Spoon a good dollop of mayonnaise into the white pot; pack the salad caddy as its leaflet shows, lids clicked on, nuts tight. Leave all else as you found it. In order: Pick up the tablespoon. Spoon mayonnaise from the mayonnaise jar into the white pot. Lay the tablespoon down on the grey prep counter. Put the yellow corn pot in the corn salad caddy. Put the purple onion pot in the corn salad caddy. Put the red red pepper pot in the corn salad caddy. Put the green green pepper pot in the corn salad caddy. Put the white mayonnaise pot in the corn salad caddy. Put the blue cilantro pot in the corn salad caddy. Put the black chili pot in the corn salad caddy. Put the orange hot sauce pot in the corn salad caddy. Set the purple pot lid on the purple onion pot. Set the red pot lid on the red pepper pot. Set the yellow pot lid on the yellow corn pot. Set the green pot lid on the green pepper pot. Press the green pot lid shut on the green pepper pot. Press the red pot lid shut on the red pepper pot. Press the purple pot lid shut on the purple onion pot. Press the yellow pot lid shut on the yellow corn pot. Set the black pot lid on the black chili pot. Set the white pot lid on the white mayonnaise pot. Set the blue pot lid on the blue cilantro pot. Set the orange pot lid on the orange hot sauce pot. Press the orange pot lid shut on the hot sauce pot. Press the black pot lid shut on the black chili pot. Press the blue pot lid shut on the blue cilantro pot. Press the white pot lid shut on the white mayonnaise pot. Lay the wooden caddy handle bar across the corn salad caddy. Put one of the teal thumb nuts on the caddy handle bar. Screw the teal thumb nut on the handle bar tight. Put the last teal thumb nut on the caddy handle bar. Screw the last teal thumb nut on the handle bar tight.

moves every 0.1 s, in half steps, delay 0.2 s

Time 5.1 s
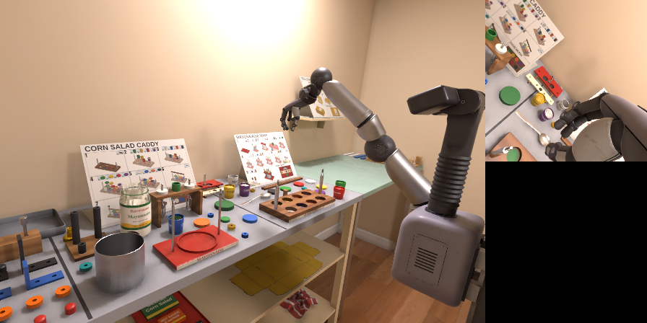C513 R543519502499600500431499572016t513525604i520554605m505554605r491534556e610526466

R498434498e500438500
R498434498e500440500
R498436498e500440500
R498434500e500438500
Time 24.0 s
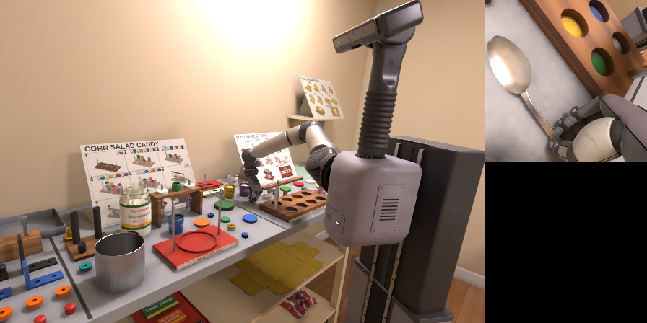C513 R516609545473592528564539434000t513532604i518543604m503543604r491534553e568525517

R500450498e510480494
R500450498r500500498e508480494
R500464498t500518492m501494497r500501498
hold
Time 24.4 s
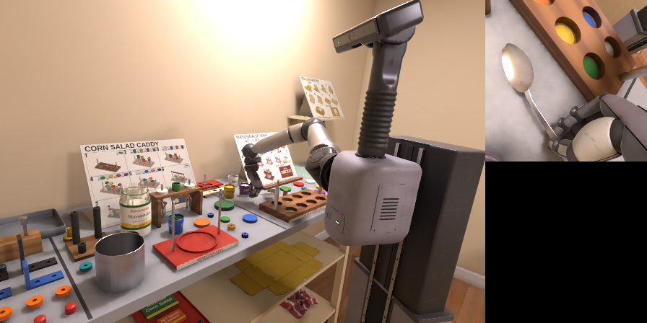C513 R516603546472592529563540434000t514532604i519543604m503541603r491534550e570522516

hold
Rr500501498
hold
R500494498
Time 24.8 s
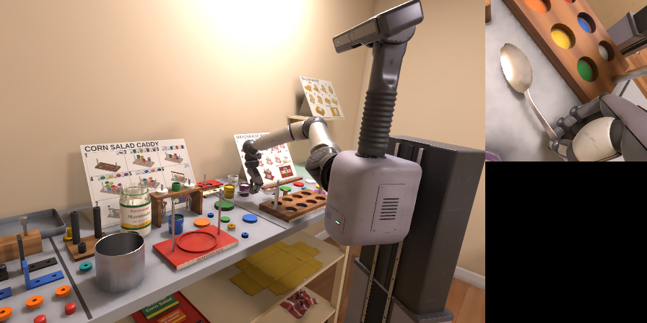C513 R516601546472592529564540434000t513532604i519543604m504541604r491535549e571522516

R500482498
R500464498
R500442498
R498424498
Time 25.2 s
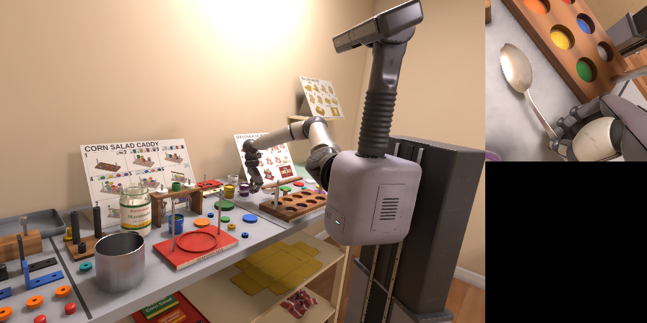C513 R516597546472592529563540434000t513532604i519543604m504541604r491535547e571521516

R500418496
R500422498e506480492
R500446498t499518493m500495498r500501500
hold
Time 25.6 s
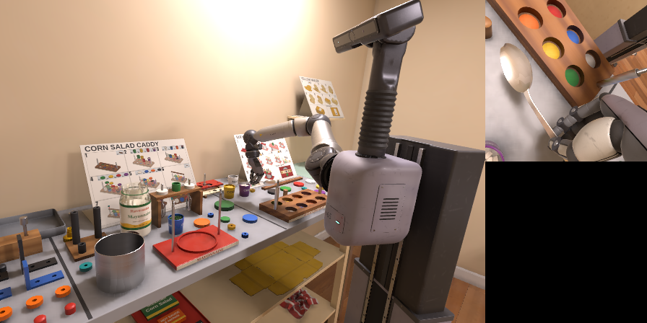C513 R516585546472592529563540434000t513532604i519543604m504541604r491535547e574518514

R498488498
hold
hold
hold
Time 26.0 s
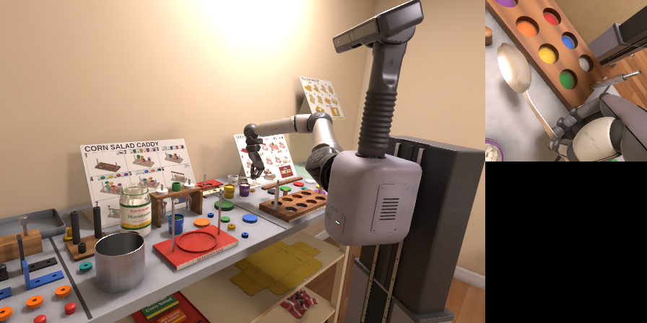C513 R516583546472592529563540434000t513532604i519543604m504542604r491536547e574517514

R498500496
R488504488498498502500t499518492m501494497
R468512474498496508500e496524510
R440516454496494516500e496542516
R410518432494490524500e490562522
R384508410492486532500e478572524
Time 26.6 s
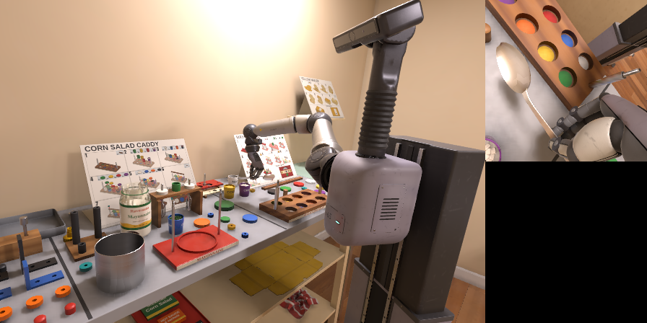C513 R511584543468591527563541434000t513532604i519543604m506542604r491536547e574520515

R364492392492484538500e462582524
R354468378490482540500e446584520
R356444372488482540500e430576514
R370426376488482536500e424560506
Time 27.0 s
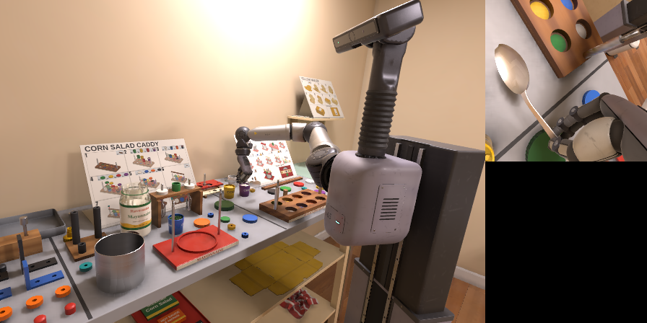C513 R494585530453586521560549437000t513532604i519543604m506542604r491536547e569532519

R392418388490484532500e426542500
R418422408492488526500e438526496
R446438434494490518500e454516496
R470462462496494512500
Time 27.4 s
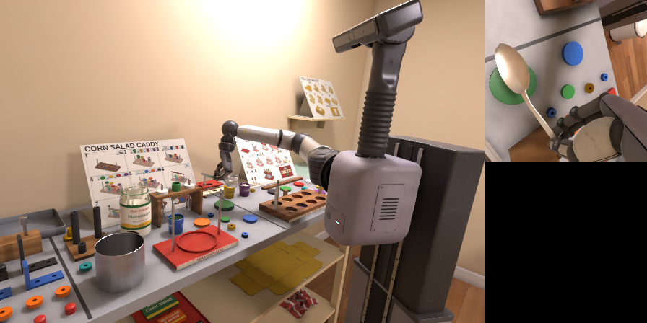C513 R473574510435576511556556439000t513532604i519543604m506542604r491536547e557540519

hold
hold
hold
hold
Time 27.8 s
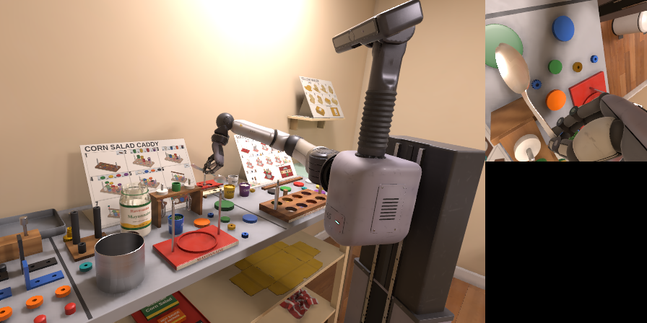C513 R467568504430571507554559440000t513532604i519543604m506542604r491536547e554541519

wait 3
R502500498
hold
hold
R502498498
hold
hold
R500496496
R492486486500500504500
R474462464498496512500
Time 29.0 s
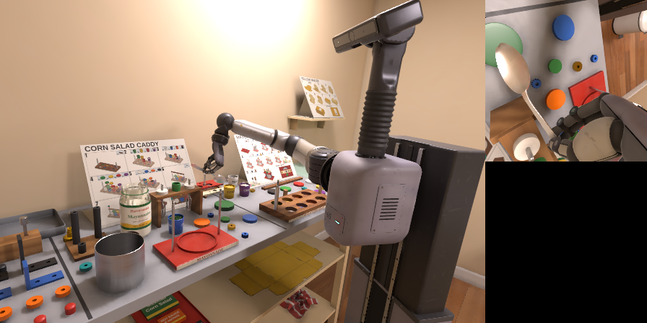C513 R467568504430571507554559440000t513532604i519543604m506542604r491536547e554541519

R454424430498492524500
R440380396498488536500
R440336368498486548500
R452302350498486556500
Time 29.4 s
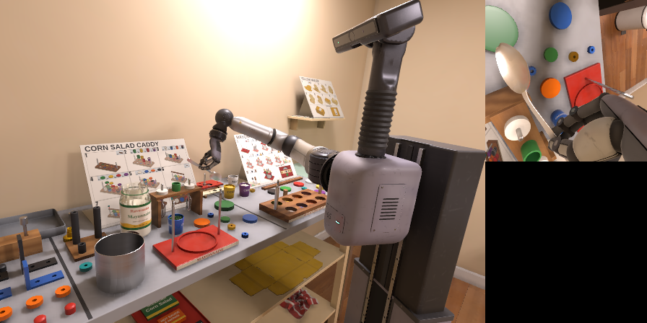C513 R461558496423563504550564441000t513532604i519543604m506542604r491536547e548541518

R476282344498486560500e416460462
R502282350498488560500e430444462
R524302370498490556500e446440464
R534342398498492546500
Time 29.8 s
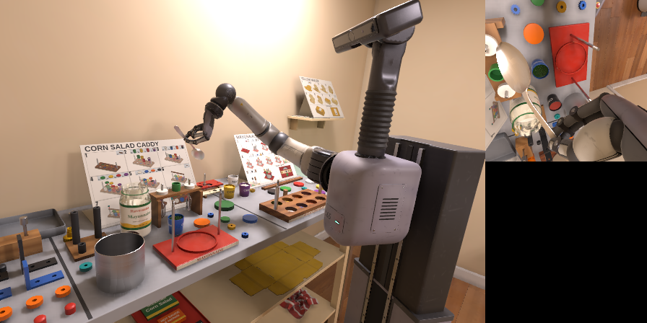C513 R454525472407537496532576443000t513532604i519543604m506542604r491536547e534537513

R530396434498494530500i498492496
R518444466
R508478486
hold
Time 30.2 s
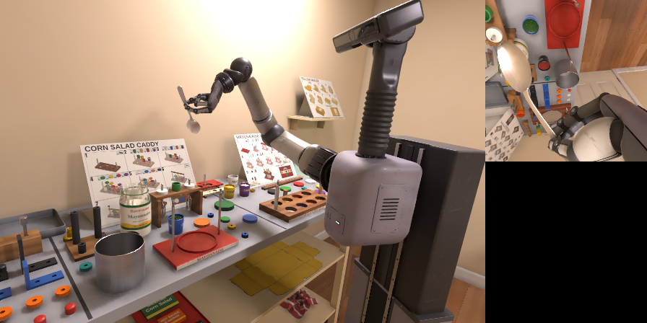C513 R459504458402517493518581444000t513532604i519543604m506542604r491536547e529530509

hold
R498502498
R484514498t498515493i499493497
R464532500t498513494m498495497
R440556502500500502500t498512495i500494498m498496498
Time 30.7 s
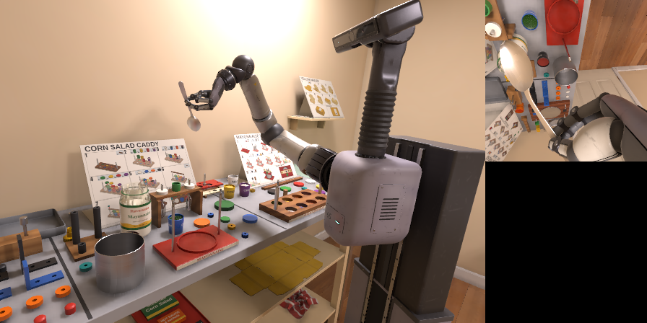C513 R459503458402517492518581443000t513532604i519543604m506542604r491536547e529530508

R420574504i500495498
R408586504t498512496m500497499
R402592504t498511496i499497499m500497499
R402594504
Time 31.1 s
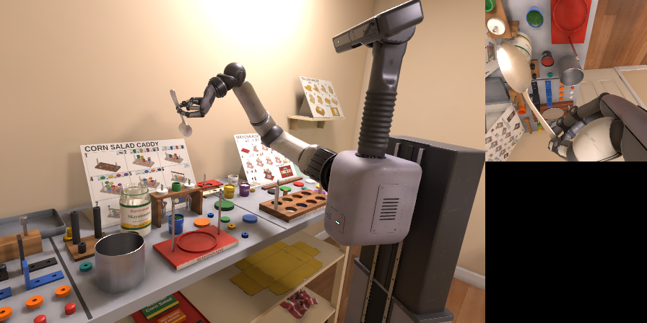C513 R447514459402516492517580443000t512531604i520543604m505542604r491536547e529533509

R402594504
R404592504t498510496i499496498
R408588504
R422574504
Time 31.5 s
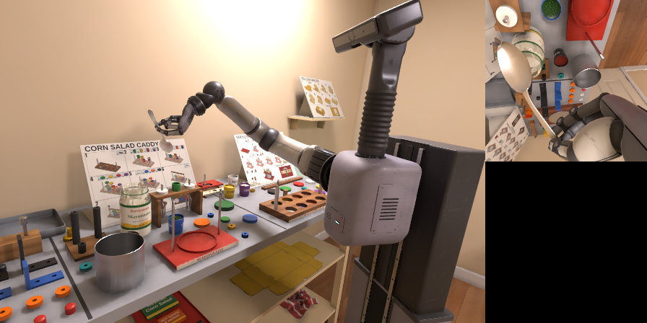C513 R433527460402516492518581443000t512532604i520544605m505542605r491536547e525536507

R442556502
R466534500
hold
hold
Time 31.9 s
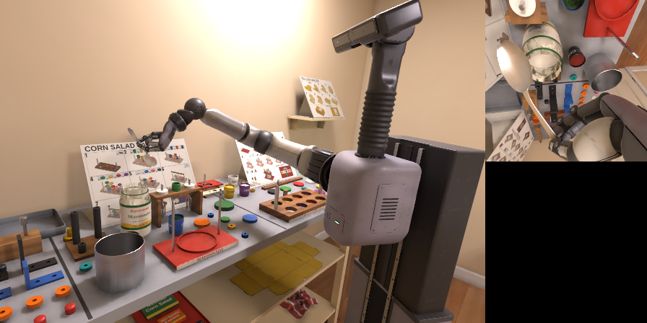C513 R419540461402516492517581443000t512532604i520543604m505542605r491536547e521538504

hold
hold
hold
hold
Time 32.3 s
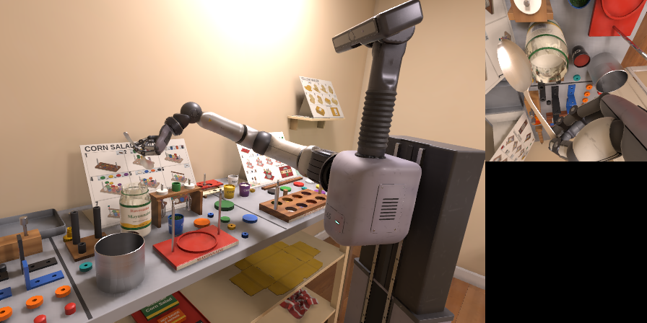C513 R419541461402516492517581443000t512531604i520543604m505542605r491536547e520538504

R502496498t499509497m500496498
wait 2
R502492478492496502500
R500488456484494506500
R498484430474492508500
R496484420466490510500
R498496432460492510500e492520496
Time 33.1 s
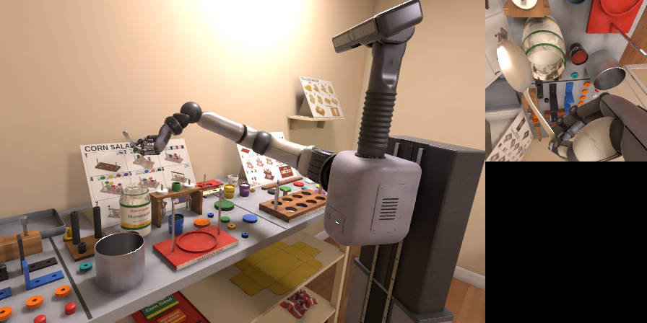C513 R419539457401514490517578440000t512531604i520543604m505542605r491536547e519538503

R498514458458494508500e506532508
R500534488458496506500
R502548510458498504500
R504560522460498502500t500510497i499495499m499495498
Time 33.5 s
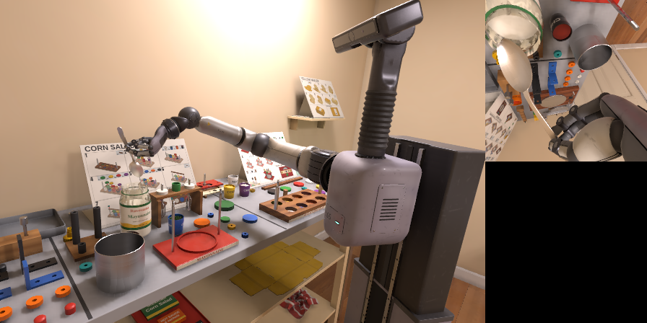C513 R418539447402506484516564425000t512531604i520543604m505542605r491536547e519542503

R502570524462500500500
R502580522468500500500
R500590516476502500500
R502584508490502502500
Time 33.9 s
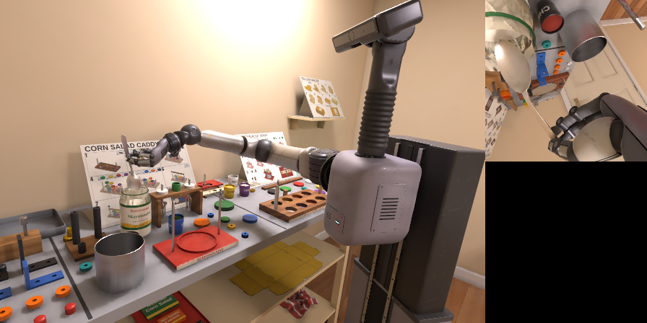C513 R418551450402501482517544412000t512531604i520543605m504542605r491536547e524548507

R502570502504500500500
R502546496518500500500
R502528490528500500500
R502516486542500500500
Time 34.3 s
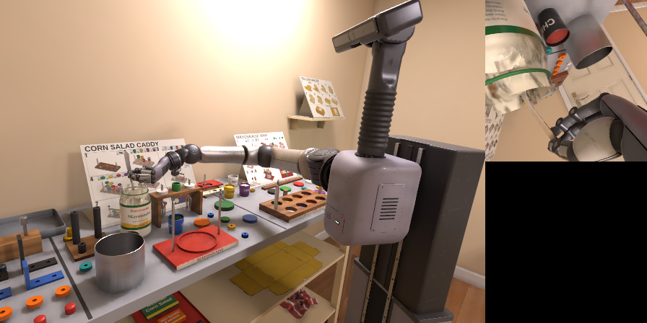C513 R418563452402500482516543411000t512531604i520542605m504542605r491536547e525551507

R502512480556500498500
R502506472566500498500
R500498464574500498500
R500490452578502500500
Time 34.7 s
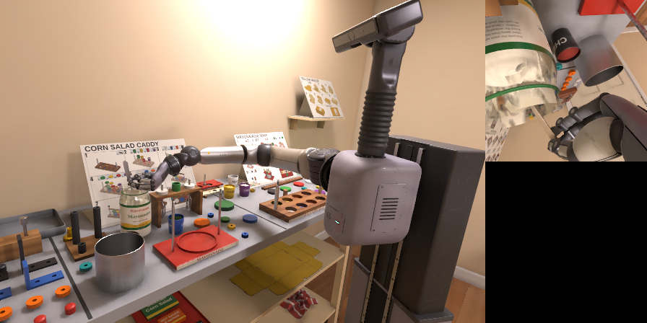C513 R418566449402505482517561423000t513531604i520543605m504541605r491536547e522548506

R500482440582502500500t499511496i498494497m501498498e438476444
R500478434588502500500e434468430
R498478434590502500500e432468420
R500480446582502502500
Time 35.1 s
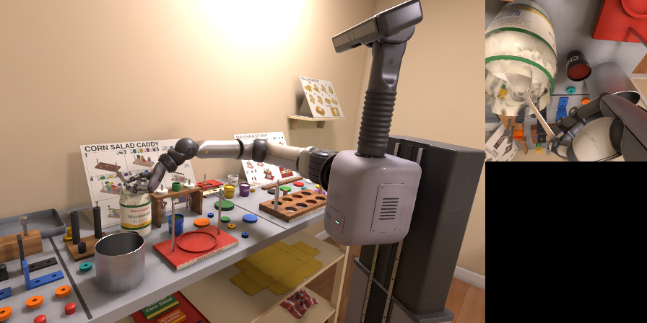C513 R418566442402513486518588455000t513531604i520543605m505541604r491536547e514543498

R500482460568502502500
R502482472554502500500
R502478478544500500500
R502480484530500500500
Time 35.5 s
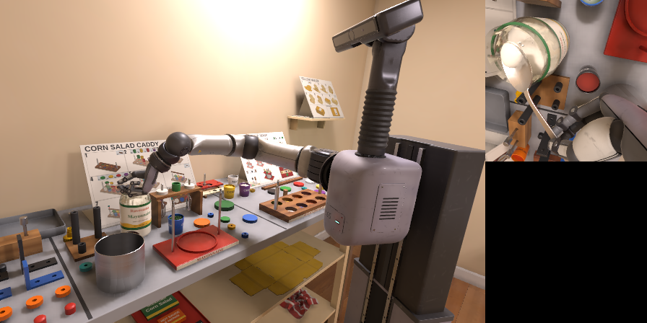C513 R417563434402517493517598497000t513531604i520543605m506542604r491536547e505538487

hold
hold
hold
hold
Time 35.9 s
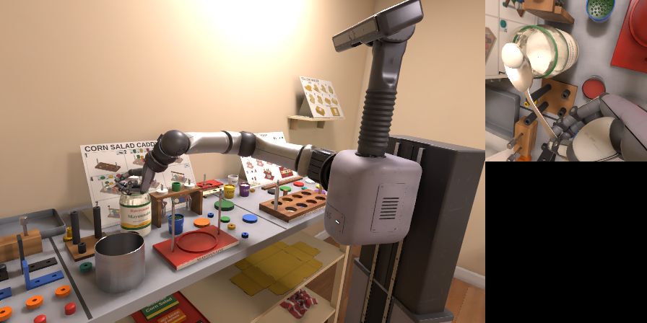C513 R417561431402518496518598513000t513531604i520543605m506542604r491536547e503536483

hold
hold
R504498498
hold
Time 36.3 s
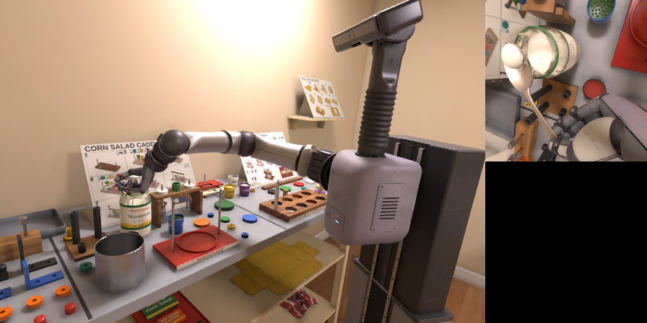C513 R417561431402518496518598513000t513531604i520543605m506542604r491536547e503536483

hold
R504498502
R516502520500506500500
R532504542500512500500
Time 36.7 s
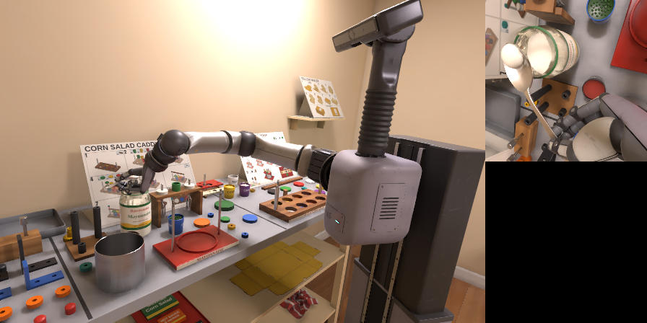C513 R417561431402518496518598513000t513531604i520543605m506542604r491536547e503536483

R552508572500518500500
R566510596500524502500
R576512610500528502500
R580512616500530502500
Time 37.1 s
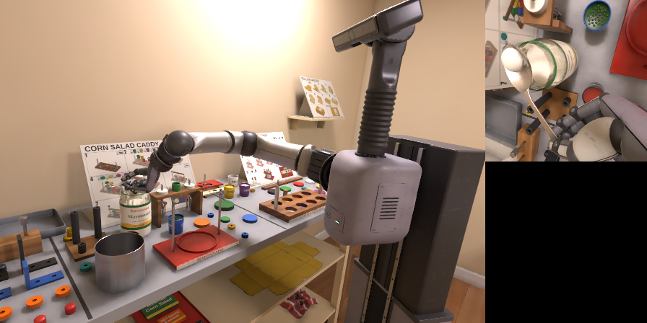C513 R422562439402518503519598511000t512531604i520543605m506542604r491536547e508536491

R582512618500530500500
R582514620500530500500
R580514620500530500500
R576514622500530502500
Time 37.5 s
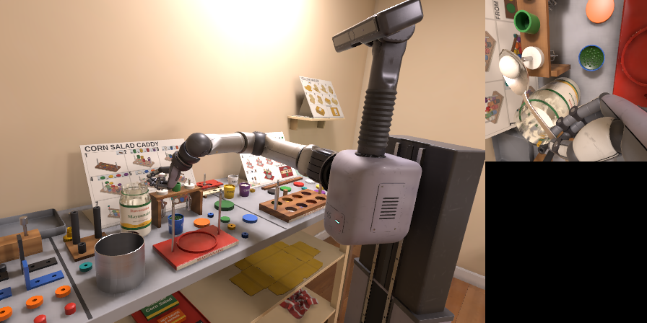C513 R435564458403518518519598508000t512531604i520543605m506542604r491536547e520538504

R570514624502530502500
R566514626502530502500t501510497i498493497m499497499
R560514628500530500500
R556514630500530500500
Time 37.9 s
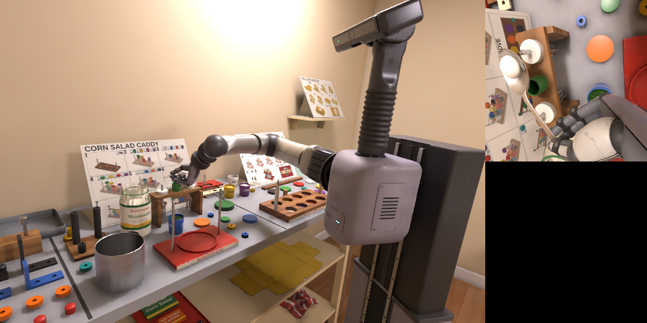C513 R447566479407517534519598505000t512531604i520543605m506542604r491536547e535541513

R550514634500530500500
R546514634500530502500
R540514636500530502500
R536514638500530502500
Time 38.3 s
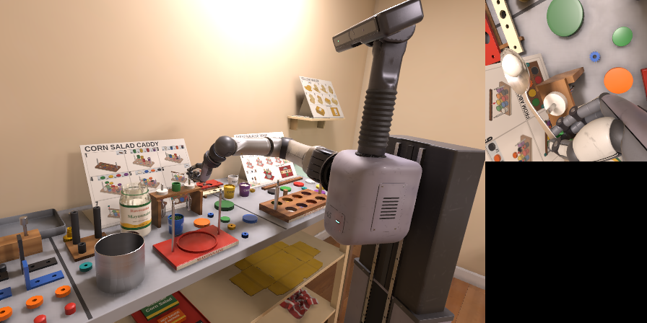C513 R456569501414517549520598501000t513531604i520543605m505542605r491536547e549545518

R530514640500530500500
R524514642500530502500
R518514642500530502500
R514514642502528502500
